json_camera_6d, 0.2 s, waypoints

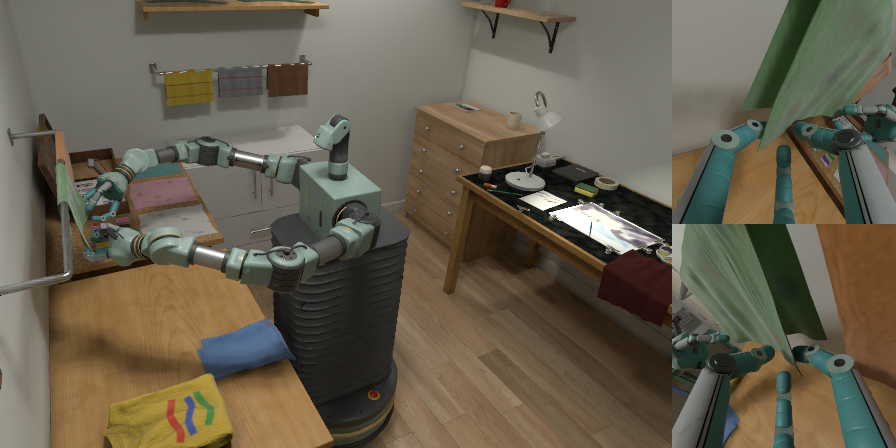R -704 -37 1399, -29 68 -67, -45 52 72, 26, tips 0 -21 147, 16 9 147, -21 12 147. L -618 60 1257, -92 3 40, -1 -100 5, 25, tips 0 21 146, 17 -10 147, -18 -10 147. Base. Camera 1822, 4 -86 -50
{"right": {"position": [-0.704, -0.037, 1.399], "rotation": [-0.846, -0.509, -0.160, -0.451, 0.521, 0.724], "gripper": 0.026, "thumb": [0.000, -0.021, 0.147], "index": [0.016, 0.009, 0.147], "middle": [-0.021, 0.012, 0.147]}, "left": {"position": [-0.618, 0.060, 1.257], "rotation": [-0.399, -0.041, -0.916, -0.010, -0.999, 0.049], "gripper": 0.025, "thumb": [0.000, 0.021, 0.146], "index": [0.017, -0.010, 0.147], "middle": [-0.018, -0.010, 0.147]}, "base": [0.000, 0.000, 0.000]}

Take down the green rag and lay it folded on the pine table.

{"right": {"position": [-0.709, -0.038, 1.401], "rotation": [-0.845, -0.510, -0.159, -0.451, 0.521, 0.724], "gripper": 0.016, "thumb": [0.000, -0.015, 0.147], "index": [0.011, 0.006, 0.147], "middle": [-0.016, 0.009, 0.147]}, "left": {"position": [-0.619, 0.061, 1.253], "rotation": [-0.399, -0.041, -0.916, -0.009, -0.999, 0.049], "gripper": 0.016, "thumb": [0.000, 0.017, 0.146], "index": [0.013, -0.007, 0.147], "middle": [-0.014, -0.007, 0.147]}, "base": [0.000, 0.000, 0.000]}
